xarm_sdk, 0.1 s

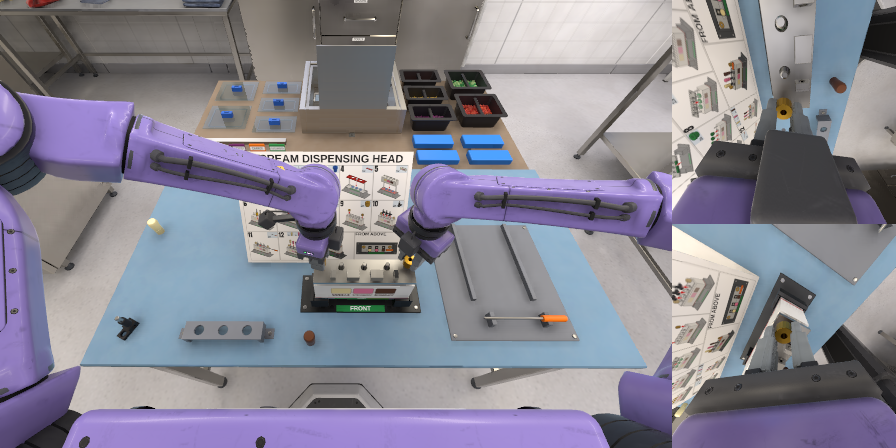R 404 -158 166, 0 0 -100, -77 -64 0, 22. L 404 33 166, 0 0 -100, -97 26 0, 22. Base. Head 0 55. Camera 122 -1 695, 58 0 -82, 0 -100 0
right.set_servo_cartesian([403.9, -158.2, 165.9, -179.8, 0.2, -50.2])
right.set_gripper_position(202)
left.set_servo_cartesian([404.3, 33.5, 166.2, -179.8, 0.0, -105.2])
left.set_gripper_position(202)
base.move(0.0, 0.0, 0.0)
head.move(0.0, 54.9)

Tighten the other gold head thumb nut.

right.set_servo_cartesian([404.1, -157.3, 165.0, -180.3, 0.4, -84.2])
right.set_gripper_position(4)
left.set_servo_cartesian([404.5, 34.4, 165.1, -179.8, 0.0, -139.2])
left.set_gripper_position(3)
base.move(0.1, 0.0, 0.0)
head.move(0.1, 54.7)
